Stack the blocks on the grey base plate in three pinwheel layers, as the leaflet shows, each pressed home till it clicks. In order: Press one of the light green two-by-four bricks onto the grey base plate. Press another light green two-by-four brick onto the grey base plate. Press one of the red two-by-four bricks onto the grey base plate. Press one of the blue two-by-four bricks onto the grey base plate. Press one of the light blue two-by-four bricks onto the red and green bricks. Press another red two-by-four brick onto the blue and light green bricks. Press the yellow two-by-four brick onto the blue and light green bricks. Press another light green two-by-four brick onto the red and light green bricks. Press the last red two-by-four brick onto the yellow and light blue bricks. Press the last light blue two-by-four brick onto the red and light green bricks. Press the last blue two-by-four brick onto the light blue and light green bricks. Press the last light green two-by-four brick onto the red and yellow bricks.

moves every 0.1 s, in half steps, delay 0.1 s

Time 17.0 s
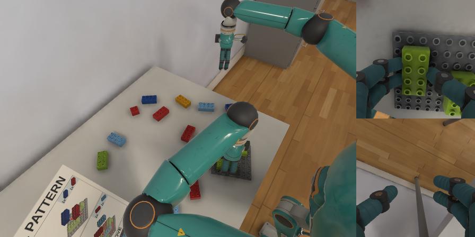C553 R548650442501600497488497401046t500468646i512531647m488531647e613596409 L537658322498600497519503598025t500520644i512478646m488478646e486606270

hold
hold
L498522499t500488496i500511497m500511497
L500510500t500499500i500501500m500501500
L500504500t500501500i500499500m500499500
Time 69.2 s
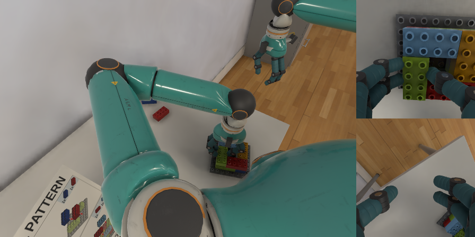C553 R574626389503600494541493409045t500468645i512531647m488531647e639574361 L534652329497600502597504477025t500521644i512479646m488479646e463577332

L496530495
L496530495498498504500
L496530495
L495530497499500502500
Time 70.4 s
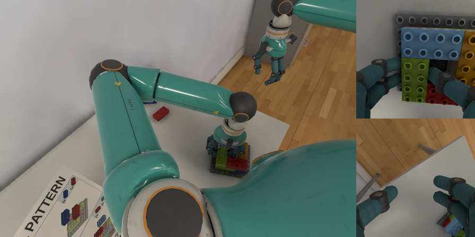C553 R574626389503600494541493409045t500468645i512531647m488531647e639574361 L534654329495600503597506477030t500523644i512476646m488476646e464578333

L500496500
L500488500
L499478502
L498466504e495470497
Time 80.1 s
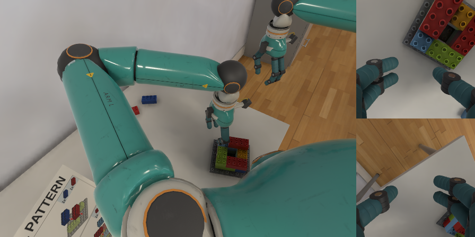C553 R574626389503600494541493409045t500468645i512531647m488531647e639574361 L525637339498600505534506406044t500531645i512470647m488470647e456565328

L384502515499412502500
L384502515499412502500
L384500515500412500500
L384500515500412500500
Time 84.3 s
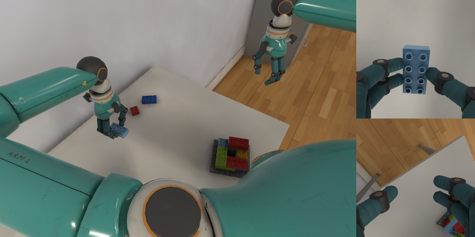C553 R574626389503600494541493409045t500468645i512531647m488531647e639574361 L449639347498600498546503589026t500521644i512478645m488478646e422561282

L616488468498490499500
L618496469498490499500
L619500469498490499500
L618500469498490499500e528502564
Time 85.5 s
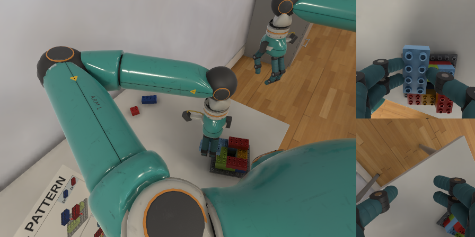C553 R574626389503600494541493409045t500468645i512531647m488531647e639574361 L525637326499600496525504597026t500521644i512478645m488478646e450564323

L556512484499494497500
L529508492
L510504498
hold
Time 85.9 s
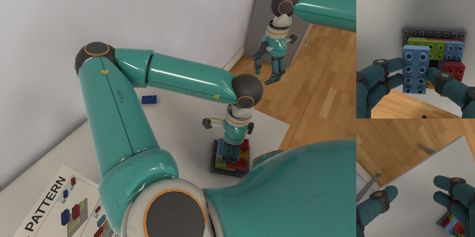C553 R574626389503600494541493409045t500468645i512531647m488531647e639574361 L536639323500600496522504597026t500521644i512478645m488478646e462567331

hold
L498506499502500501500
L499512497
L499520497502500501500
L500526500
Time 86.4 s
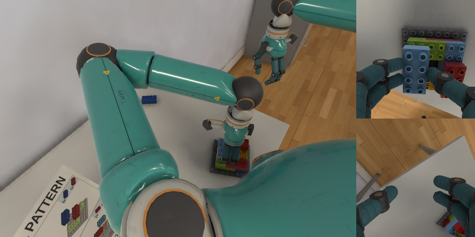C553 R574626389503600494541493409045t500468645i512531647m488531647e639574361 L536641323500600497522503598026t500521644i512478645m488478646e463568332

L500526500
L500520500
L500516500
L500512500e504502502
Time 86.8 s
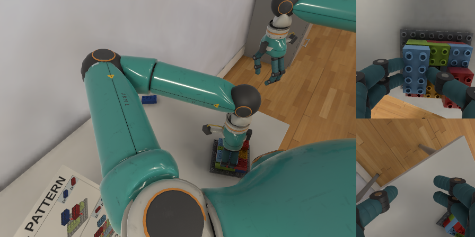C553 R574626389503600494541493409045t500468645i512531647m488531647e639574361 L536646323500600497522503598026t500521644i512478645m488478646e463572332

L500512500
L500516500
L498522499497500501500
L497528501
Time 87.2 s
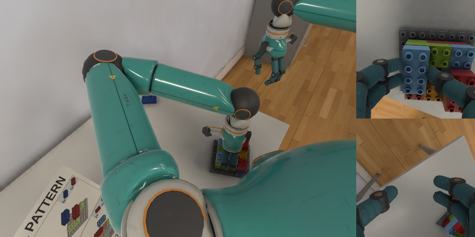C553 R574626389503600494541493409045t500468645i512531647m488531647e639574361 L536648323500600497522503598025t500521644i512478645m488478645e464572332

L497528501
L498530499
hold
L498526499497500501500
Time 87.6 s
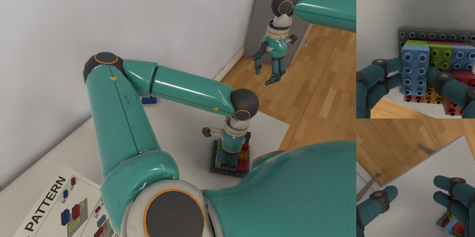C553 R574626389503600494541493409045t500468645i512531647m488531647e639574361 L536649323500600497522503597025t500520643i512478645m488478645e464573332

hold
hold
L498518499t500485495i500515496m500515496
L498510499t500495498i500505499m500505499
L500504500t500501500i500499500m500499500
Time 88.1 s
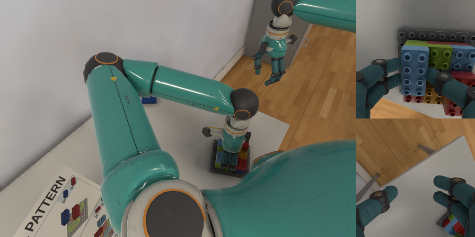C553 R574626389503600494541493409045t500468645i512531647m488531647e639574361 L536649323500600496522504597025t500520643i512477645m488477645e464573332

L499502502i500499500m500499500
L499500502
L500498500
L500490500
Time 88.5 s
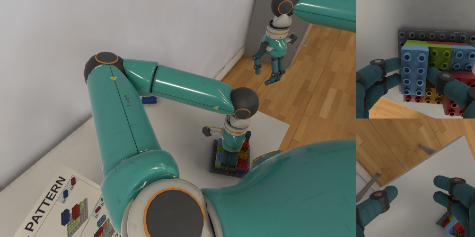C553 R574626389503600494541493409045t500468645i512531647m488531647e639574361 L536649323500600495522505597029t500522643i512475645m488475646e464573333

L500480500
L498466504
L493456510500498500500t500503500i500497500m500497500
L475460527500496500500t500507501i500494500m500495500
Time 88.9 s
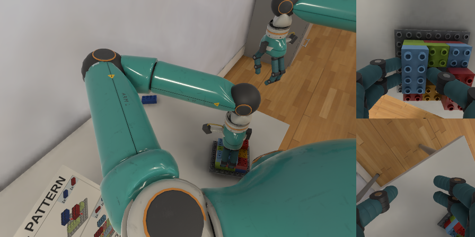C553 R574626389503600494541493409045t500468645i512531647m488531647e639574361 L536645323499600496522504597029t500522643i512475645m488475646e463571332

L456474550500496500500t500509502i500495501m500494501e457474473
L436488571500494500500i500496501e446482465
L422498586500492500500e443492462
L415502591500490500500t500502500
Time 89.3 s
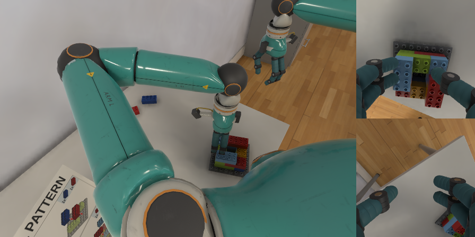C553 R574626389503600494541493409045t500468645i512531647m488531647e639574361 L527638334500600496519504598042t500530645i512470646m488470646e454565327

L414502593500490500500t500502500
L416502594502490501500t500501501
L416502594501492503500
L416502594501492503500
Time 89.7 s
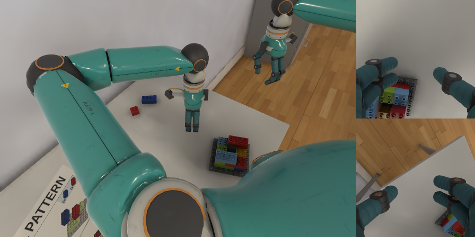C553 R574626389503600494541493409045t500468645i512531647m488531647e639574361 L508638354500600496511504599045t500532645i512469646m488470647e445566320

L416500594502490501500
L416502594502490501500e506506505
L416506594502490501500e517508515
L416516592502492501500e525516522
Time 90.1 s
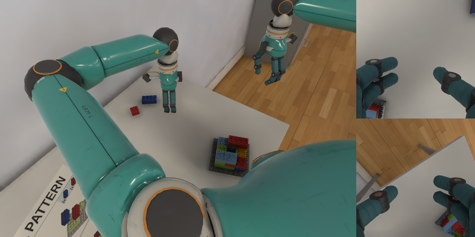C553 R574626389503600494541493409045t500468645i512531647m488531647e639574361 L489638375500600495504505600045t500532646i512469646m488470647e444567319

L419528591504492502500
L427536584504492502500
L440542568502494501500
L461536545502496501500
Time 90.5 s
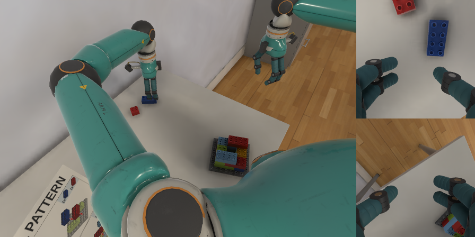C553 R574626389503600494541493409045t500468645i512531647m488531647e639574361 L472643394500600496498504600045t500532646i512469646m488470647e452573325

L484524523
L495514509
hold
hold
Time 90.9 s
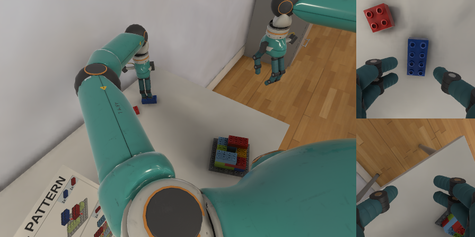C553 R574626389503600494541493409045t500468645i512531647m488531647e639574361 L466649400500600496496504600045t500532646i512469646m488470647e458578329

hold
hold
hold
L504512502502500501500
L506526501
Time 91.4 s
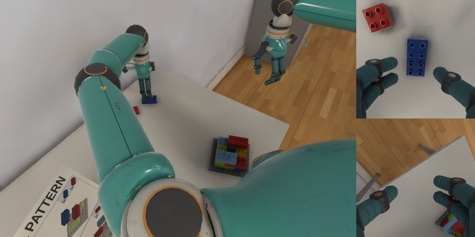C553 R574626389503600494541493409045t500468645i512531647m488531647e639574361 L466649401500600497496503600045t500532646i512469646m488470647e458578329

L507536499
L505538498502502501500t500497500i500503500m500503500
L504534497t500495499
L503522499t500497500
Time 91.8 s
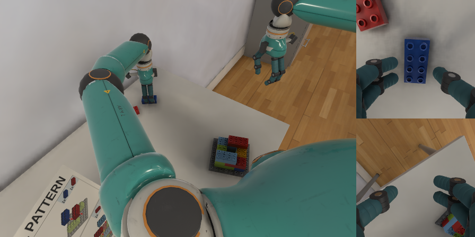C553 R574626389503600494541493409045t500468645i512531647m488531647e639574361 L467657400499600498497502600043t500530646i512470646m488471647e458581329

L500510500t500494498i500504499m500504499
Lt500501500i500501500m500501500
Lt500501500
Lt500497501i500503501m500503501
Lt500489500i500511500m500511500
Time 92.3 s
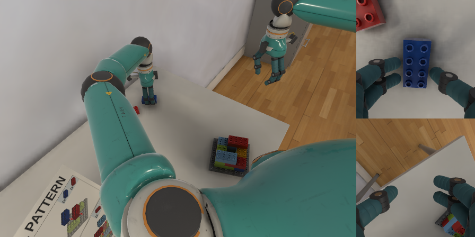C553 R574626389503600494541493409045t500468645i512531647m488531647e639574361 L467659400499600498497502600037t500527645i512473646m488473646e459583329

Lt500498500i500502500m500502500
Lt500490497i500508498m500508498
Lt500482492i500514495m500514495
Lt500475489i500519493m500520493
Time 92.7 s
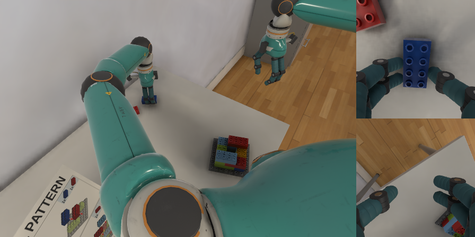C553 R574626389503600494541493409045t500468645i512531647m488531647e639574361 L467659400499600498497502600029t500523645i512477647m488477647e459583329

Li500519493
Li500520493m500520493
hold
hold
L500488500
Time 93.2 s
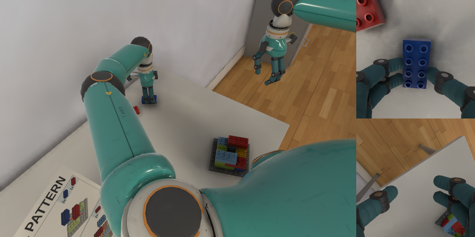C553 R574626389503600494541493409045t500468645i512531647m488531647e639574361 L467659400499600498497502600025t500521644i512478646m488478646e459583329

L500470500
L503448499500502500500
L508432493498506499500
L524426476498518499500
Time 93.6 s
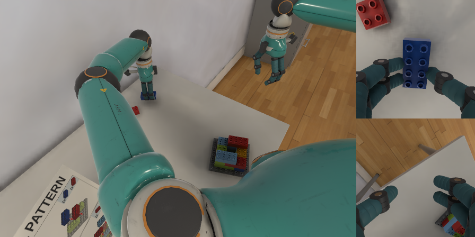C553 R574626389503600494541493409045t500468645i512531647m488531647e639574361 L468651400499600498498502600025t500521644i512478646m488479646e457580329

L543432457500532500500
L559452438500548500500
L574470426498558499500
L581488418496562498500
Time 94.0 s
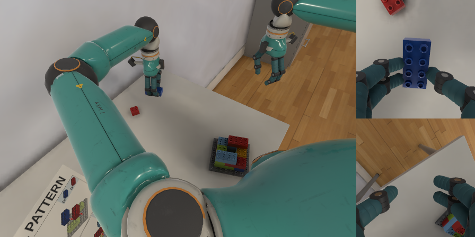C553 R574626389503600494541493409045t500468645i512531647m488531647e639574361 L478638389498600498526502596025t500521644i512479646m488479646e449570324

L583496419496564498500
L583500419498566499500
L583500417498564499500e497486496
L583500417498564499500
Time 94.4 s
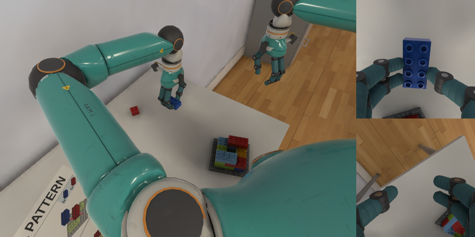C553 R574626389503600494541493409045t500468645i512531647m488531647e639574361 L496637371497600499568503573025t500521644i512479646m488479646e445567320

L583500419498564499500
L583500419498564499500
L582500421498564499500
L583500419497562501500
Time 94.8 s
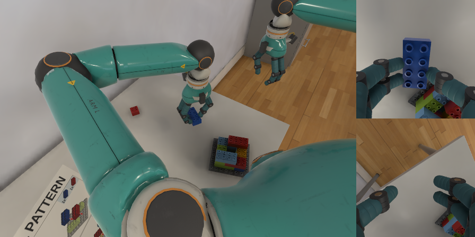C553 R574626389503600494541493409045t500468645i512531647m488531647e639574361 L514637353497600500595503532025t500521644i512479646m488479646e448566322

L580502420497562501500
L571508429498556499500e553502532
L560512441498546499500
L538512461498530499500
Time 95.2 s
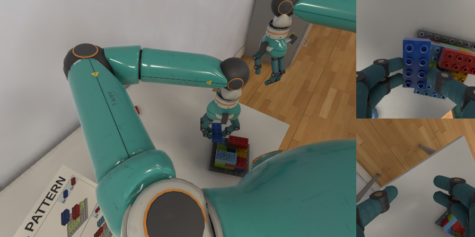C553 R574626389503600494541493409045t500468645i512531647m488531647e639574361 L530638337496600501599504489025t500521644i512479646m488479646e458566329

L519510481500514500500
L506506492500506500500
hold
hold
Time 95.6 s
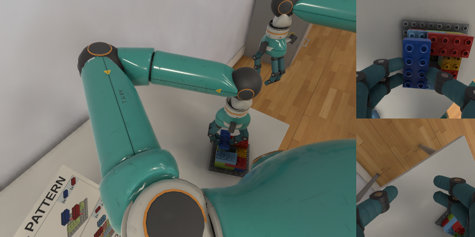C553 R574626389503600494541493409045t500468645i512531647m488531647e639574361 L534640333496600502597504478025t500521644i512479646m488479646e463568332

L498500504
L499502506499500497500
L499502506
L496502507
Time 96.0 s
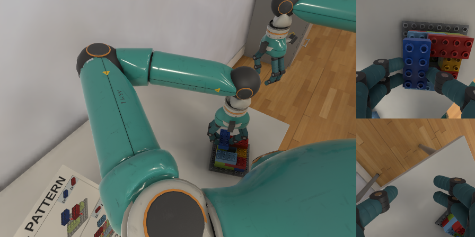C553 R574626389503600494541493409045t500468645i512531647m488531647e639574361 L534640333497600501597503478025t500521644i512479646m488479646e463568332

L496504507501502498500
L498510504
L499518502
L500524500
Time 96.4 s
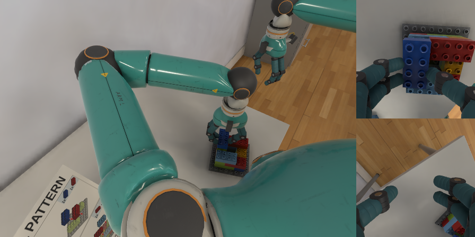C553 R574626389503600494541493409045t500468645i512531647m488531647e639574361 L534642334498600501597502477025t500521644i512479646m488479646e461569331

L502524496
L505520496
L504516497
L500512500
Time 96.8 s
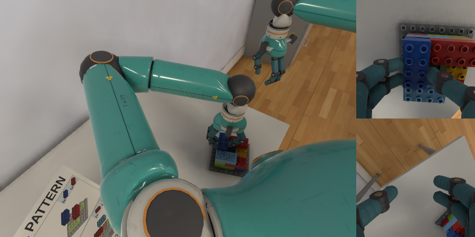C553 R574626389503600494541493409045t500468645i512531647m488531647e639574361 L534646334498600501597502477025t500521644i512478646m488479646e462572332

L499514502
L499518502
L498522504501500503500
L498528504
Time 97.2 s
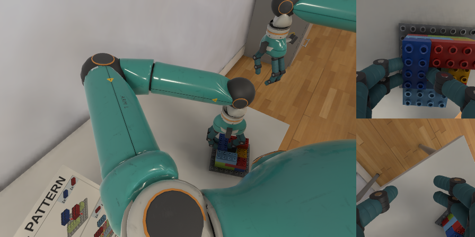C553 R574626389503600494541493409045t500468645i512531647m488531647e639574361 L534648334498600502597503477025t500521644i512478646m488478646e462573332

L498528504
L496530503499500502500
L496530503
hold
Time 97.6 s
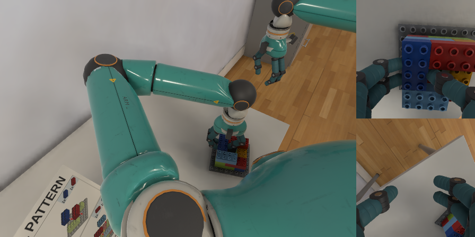C553 R574626389503600494541493409045t500468645i512531647m488531647e639574361 L534649334496600503597504476025t500521644i512478646m488478646e463574332

L496526503
hold
Lt500483494i500515496m500515496
L496516503t500494498i500505499m500505499
L497508501t500501500i500499500m500499500
L500504500t500502500i500498500m500498500
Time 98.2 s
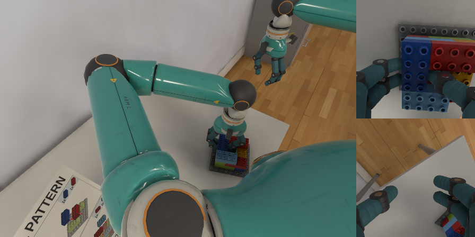C553 R574626389503600494541493409045t500468645i512531647m488531647e639574361 L534649334496600502597504477027t500522644i512478646m488478646e463574332

L500498500
hold
L500494500
L500486500
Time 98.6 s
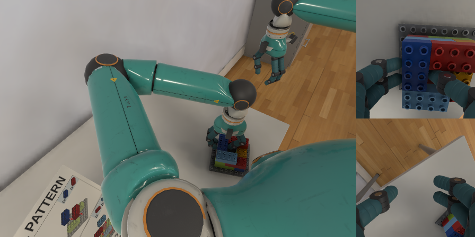C553 R574626389503600494541493409045t500468645i512531647m488531647e639574361 L534649334496600502597504477031t500524644i512476646m488476646e464574333

L500476500
L500460500e499468497
L500448500t500504500i500496500m500495500e499460497
L502452501t500507501i500494500m500494500
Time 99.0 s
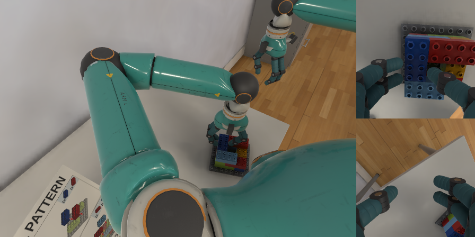C553 R574626389503600494541493409045t500468645i512531647m488531647e639574361 L534642334496600502597504477030t500524644i512476646m488476646e463570332

L500468500i500494501
L500482500t500505502m500496501
Lt500503501
Li500499500
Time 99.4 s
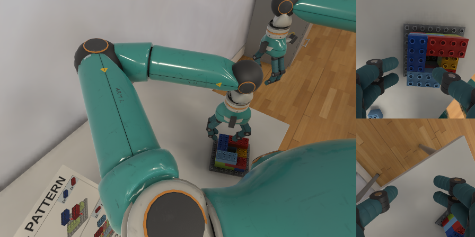C553 R574626389503600494541493409045t500468645i512531647m488531647e639574361 L534636334496600502597504477044t500531645i512470647m488469647e463565332

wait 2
B495504505
B487511512
B479518520
B471524527
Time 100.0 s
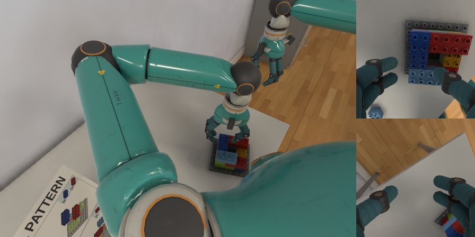C553 R571627388502600493543493410045t500468645i512531647m488531647e636574360 L532636332496600502597504478045t500532645i512469647m488469647e460565327

B466529532
B464531534
B464530534
B466528532
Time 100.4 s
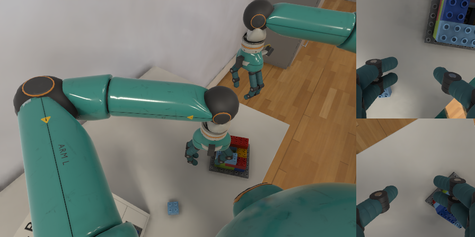C553 R550626371503600494551493414045t500468645i512531647m488531647e618574350 L516636312496600502599504487046t500532645i512469647m488469647e445565302

L502500501 B471524527
B478519521
B487512513
hold
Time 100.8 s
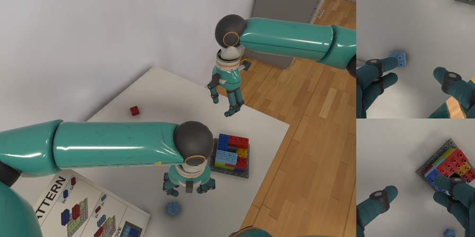C553 R532626354504600495558493419045t500468645i512531647m488531647e602574339 L504636292496600502600504496046t500532645i512469647m488469647e434565277

hold
hold
hold
hold
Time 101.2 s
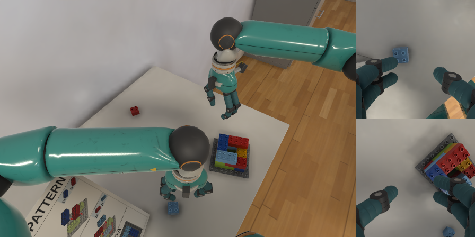C553 R531627354504600494558493419045t500468645i512531647m488531647e600574338 L503636292496600501600504496046t500532645i512469647m488469647e433565274

hold
hold
R501500503 L499500502
R505496507500504500500 L494500511500496500500
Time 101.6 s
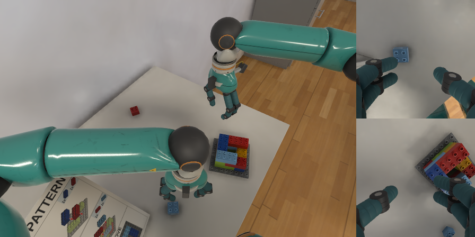C553 R531626353504600494558493419045t500468645i512531647m488531647e600574338 L503636291496600501600504496046t500532645i512469647m488469647e433565274

R512490515500508500500 L486500527500490500500
R530486542500520500500 L468500562500476500500
R549486570500532500500 L449500595500462500500
R564494589500540500500 L433502612500452500500
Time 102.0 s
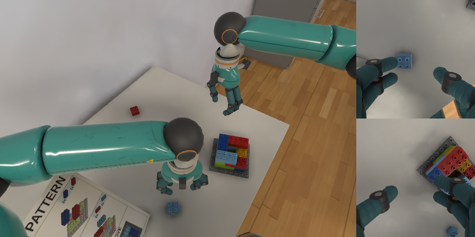C553 R534624358503600494552493415045t500468645i512531647m488531647e602573338 L499636298496600501600504506046t500532645i512469647m488469647e432566273

R570500599500546500500 L425502614500446500500
R567508593500544500500 L419500604502444501500e500502500
R557514577500536500500 L417500590502442501500
R537514551500524500500 L417500574502442501500
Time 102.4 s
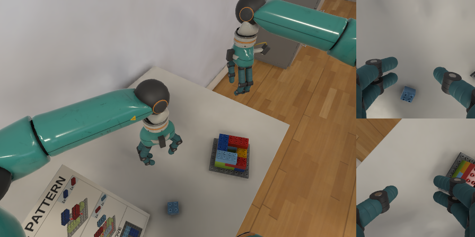C553 R549624378501600493522493403045t500468645i512531647m488531647e607573337 L483636322496600498590504544046t500532645i512469647m488469647e431567273

R518510525503512499500 L414502557502444501500
R506504510503504499500 L412500540502442501500
L414498523502442501500
L413498507502444501500
